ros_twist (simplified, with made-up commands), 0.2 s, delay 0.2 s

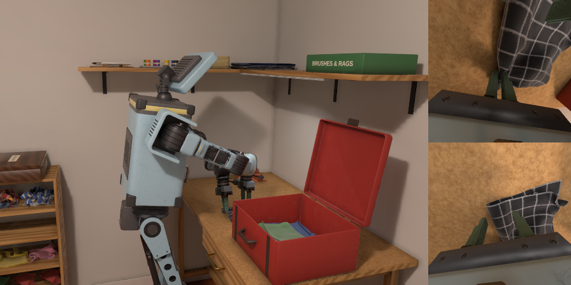R 458 56 46, -1 -5 -100, 6 -100 5, 55. L 343 50 18, 2 -30 -95, 8 -95 31, 9. Base. Camera -305 -1677 767, 31 93 -21, 95 -31 2

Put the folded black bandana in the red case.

right_twist: {linear: {x: 0.000, y: -0.002, z: -0.059}, angular: {x: 0.00, y: 0.00, z: 0.00}}
right_gripper: {position: 0.055}
left_twist: {linear: {x: 0.000, y: 0.000, z: 0.000}, angular: {x: 0.00, y: 0.00, z: 0.00}}
left_gripper: {position: 0.005}
cmd_vel: {linear: {x: 0.000, y: 0.000}, angular: {z: 0.00}}
